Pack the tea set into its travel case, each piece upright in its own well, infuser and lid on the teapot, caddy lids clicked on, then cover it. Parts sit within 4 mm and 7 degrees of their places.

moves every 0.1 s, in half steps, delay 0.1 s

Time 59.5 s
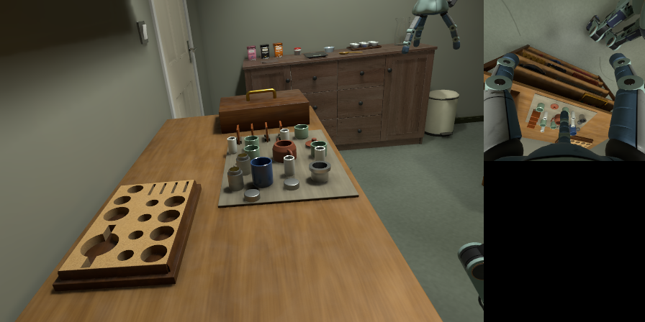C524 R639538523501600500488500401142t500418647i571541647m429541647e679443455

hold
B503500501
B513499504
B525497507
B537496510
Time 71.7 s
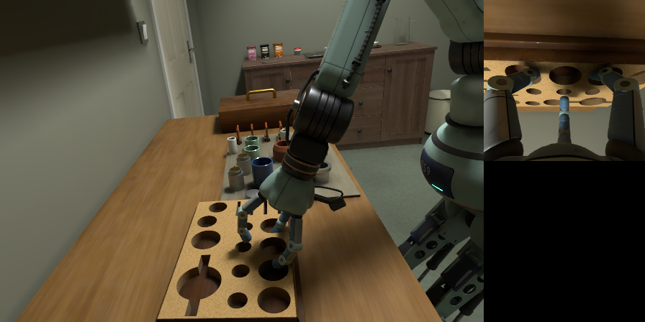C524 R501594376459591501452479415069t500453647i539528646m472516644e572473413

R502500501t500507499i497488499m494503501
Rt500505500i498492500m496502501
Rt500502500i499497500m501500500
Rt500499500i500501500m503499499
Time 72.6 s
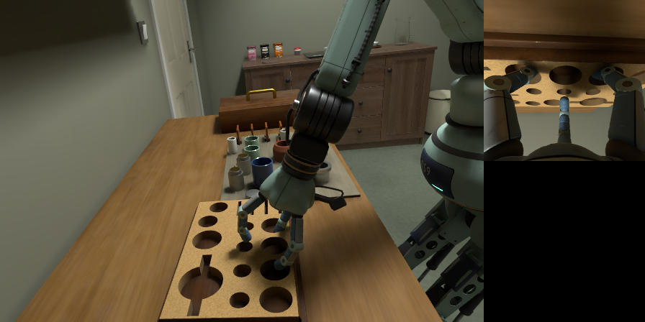C524 R502594376459591501452480414090t500443647i547532647m461522646e572473413

Rt500502500i506498500
Ri506497500
R501498498t500501500i507498499m497501500
R501484498i507498499
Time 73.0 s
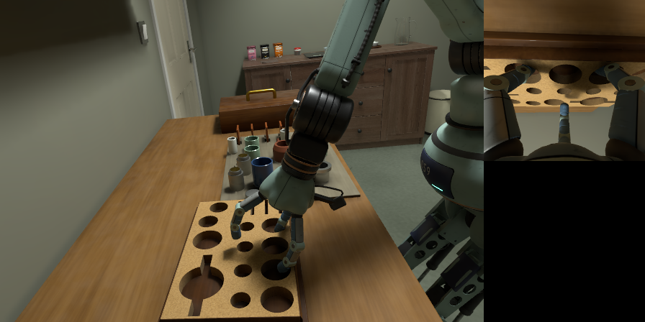C524 R501593376459591501452479415099t500443647i551531647m452528646e572473413

R500468503i507499499m498501500
R500446516501500498500
R499434536498502496500t500502500i495499500m502499500
R500442562498504490500
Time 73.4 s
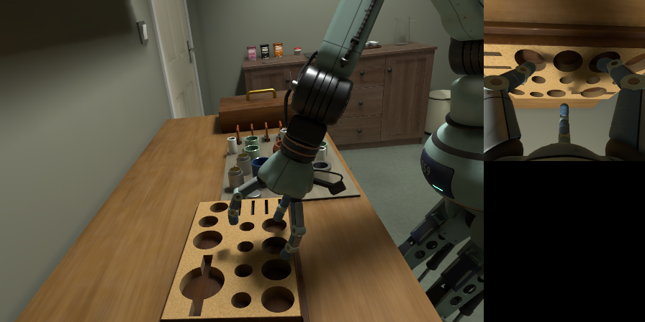C524 R502583380460592501451480415103t500443647i556530646m450529647e576466418

R499456588497508487500t500504500i493499501m504498500
R499470601497510485500i494498500
R501480602497510485500t500502500i495498500m504498500
R501488602499508483500i496498500
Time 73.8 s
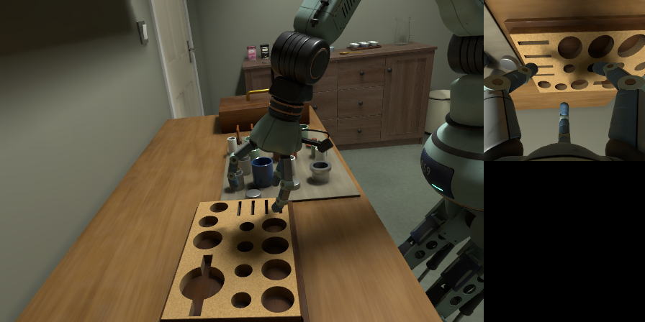C524 R502576400470596500444483419092t500447647i548528646m454527646e579460429

R499494604499508483500t500496500i495497500m504497500
R498498605499510483500i495497500
R499504607499510483500i496497500m504498500
R501508605499510483500i496497500m504498500
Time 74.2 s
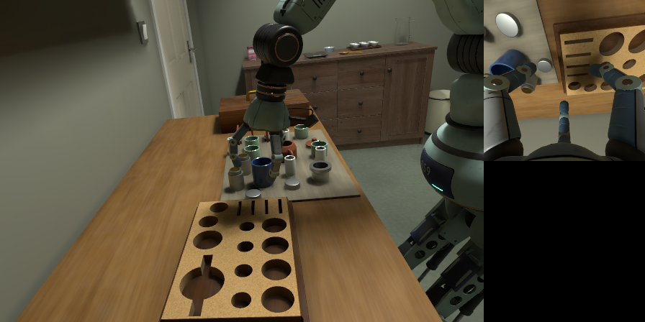C524 R503575423483599500437489423087t500443647i543525646m458524647e578458439

R501512602500510484500t500505500i496498500m504498500
R501516595500508484500t500513499i488493498m512493498
R500518581500508487500t500511500i496498500m503499500
R499520557502506491500t500504500i494497500m506497500
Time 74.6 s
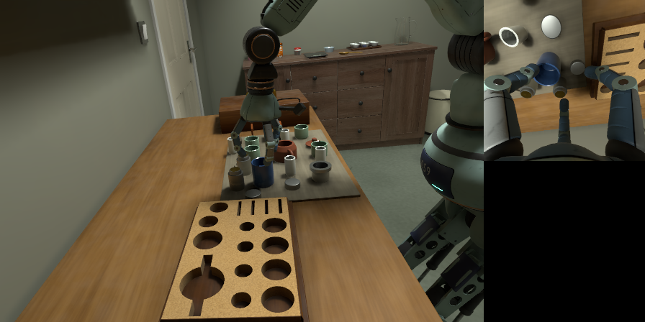C524 R504579443494600499431496428068t500453646i535520646m466519646e574461447

R501518533t500511498i487493497m512493497
R501510514501500498500t500503500i502501501m497501501
Ri506503501
Rm491505502
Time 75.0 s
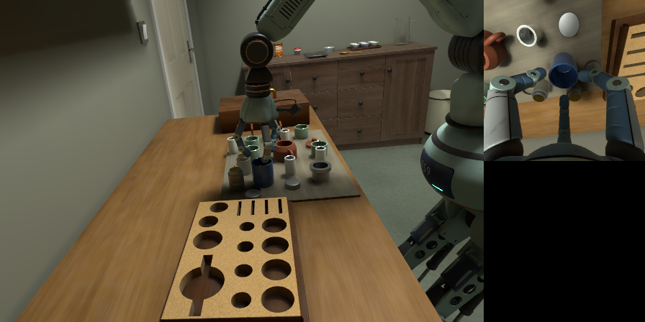C524 R504581448496600500430497428063t500458646i533519646m467519647e572463449

hold
R500502500
R502510501
R503520500
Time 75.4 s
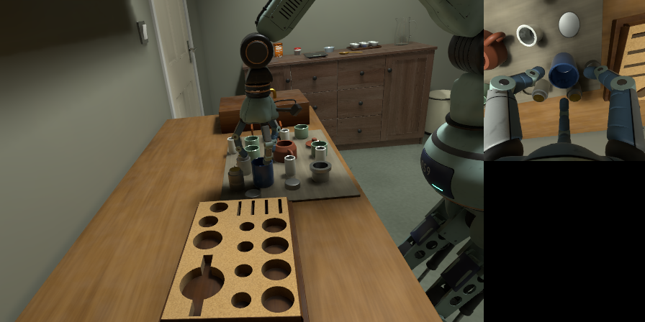C524 R504582448496600500430498428069t500457647i537521647m463521647e571463449

R501524498
R500526500t500506500i495497500m506497500
R500524500t500502500i498499500m502499500
R500518500t500506499i492496499m508496498
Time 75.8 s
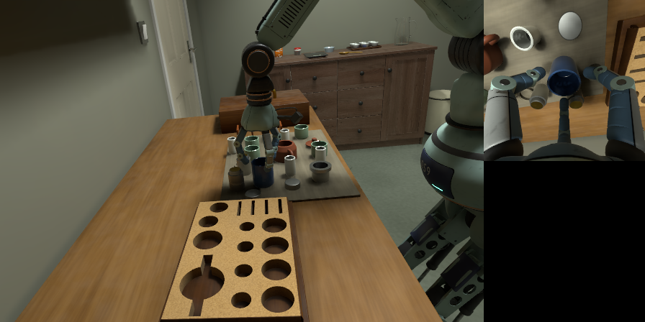C524 R504587448496600500430498428063t500460647i535520647m466520647e569466449

R500510500t500505500i496498500m505497500
Ri496498500
Rt500504500i496498500m503498500
Rt500502500i498499500
R500498500t500507498i492495498m509495497
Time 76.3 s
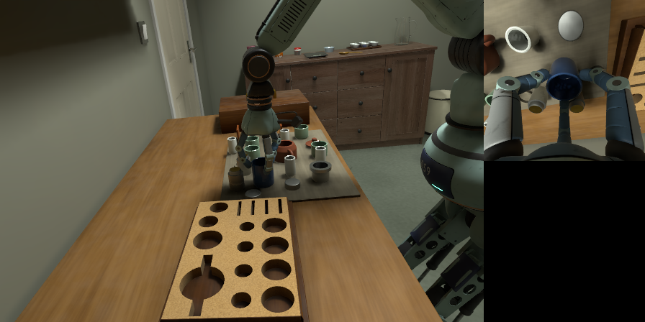C524 R504589448496600500430498428053t500465647i530517646m470517647e568466449

R500484500t500512497i486492495m515491495
R498468496t500513496i484490494m517490494
R490448481500498500500i484491494m516491494
R481436463500494500500
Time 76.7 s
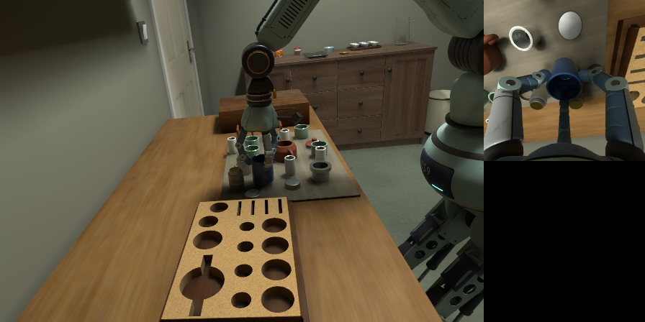C524 R504584447496600500431498428049t500467646i529516646m472516646e571464448

R470442439500490500500
R460454420500488500500
R455470410500486500500
R455482407500484500500
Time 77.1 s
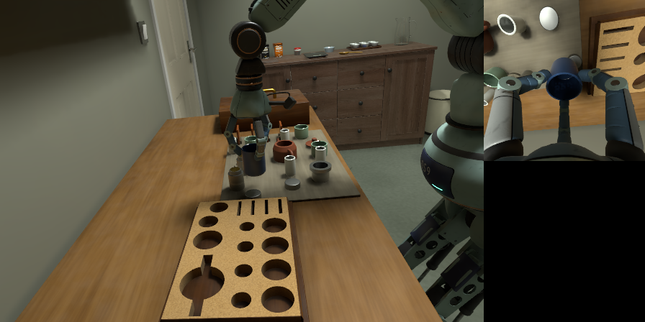C524 R497572433496600500436498423049t500467646i528516646m472516646e570464442

R455492405500484500500
R453498406499484502500
R453506406497484500500
R455510405497484500500
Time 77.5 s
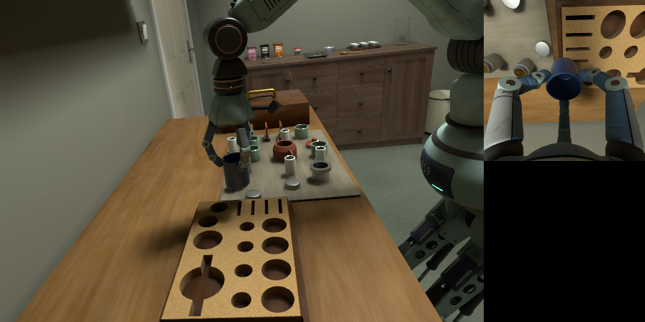C524 R486571412496600500446498416049t500467646i528516646m472516646e563474432

R453516406499484502500
R455520410499484502500
R462524421499486502500
R469522437499490502500
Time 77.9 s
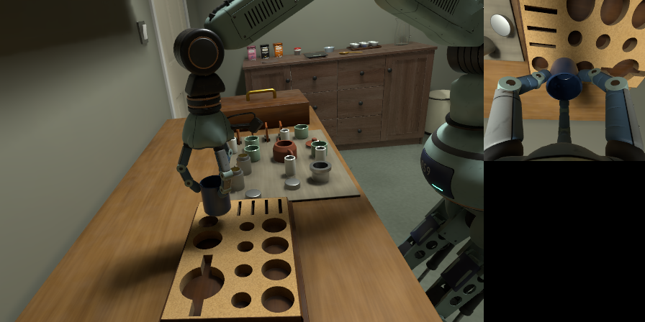C524 R476575392497600499456498410049t500467646i528516646m472516646e555491422

R479520459499494502500
R488518477500496500500
R495510488
R498504496
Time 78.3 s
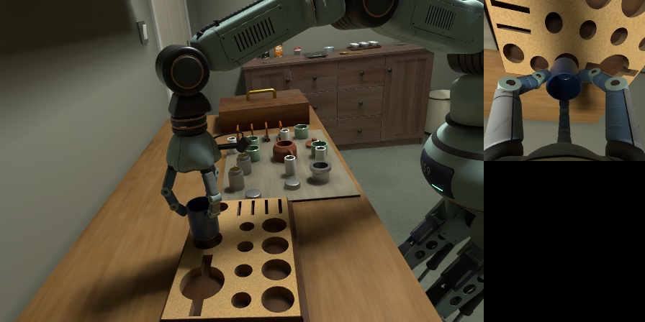C524 R472579384497600499461498408049t500467646i528516646m472516646e553501418

R500500500499500502500
hold
hold
R503502500
